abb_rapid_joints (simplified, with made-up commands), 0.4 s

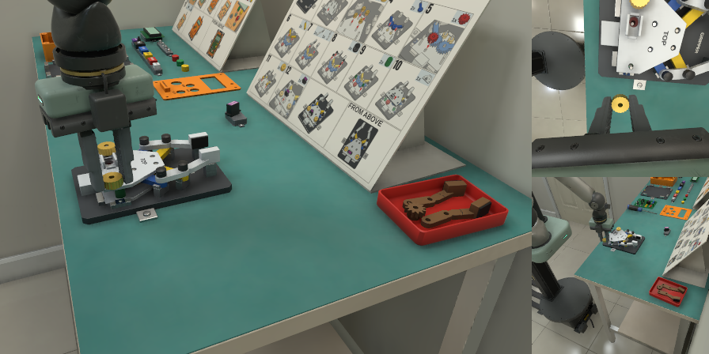R joints -5 18 10 120 -5 43 -83, 452 96 76, 0 0 -100, 98 17 0, 23. Torso joints 489. Camera 410 -401 363, 38 77 -52, 90 -43 3
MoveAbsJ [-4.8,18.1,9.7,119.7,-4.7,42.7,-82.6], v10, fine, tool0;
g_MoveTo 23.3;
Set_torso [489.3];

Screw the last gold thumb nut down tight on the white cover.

MoveAbsJ [0.9,19.6,18.8,118.1,-9.1,43.8,-117.4], v100, fine, tool0;
g_MoveTo 0.4;
